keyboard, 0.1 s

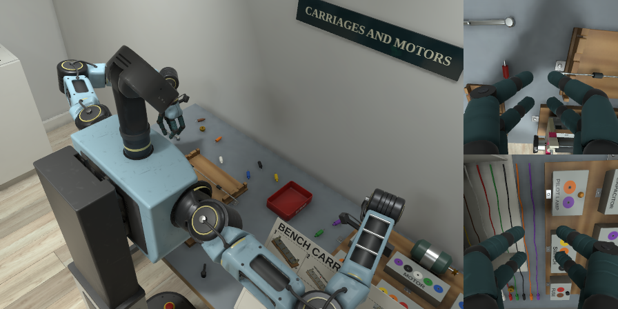R 354 869 569, 0 100 0, 72 0 69, 36, tips 18 -26 131, 19 26 131, -19 26 131, -19 -27 131. L -202 926 1170, -2 100 -5, 76 -2 -65, 16, tips 19 16 131, 19 -16 131, -19 -16 131, -19 16 131. Base. Camera 1039, 2 66 75, 100 -3 0

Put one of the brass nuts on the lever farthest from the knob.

L> d6 f3 w7 q8
